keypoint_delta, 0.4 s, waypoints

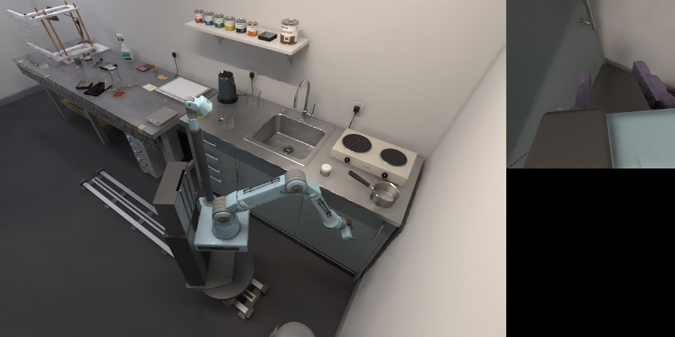R 546 1277 753, 79 62 4, 0 7 -100, 55. Base. Camera 1558, 0 72 69, 100 1 0

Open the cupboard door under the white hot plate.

R535522517490496525517486527 B500500500
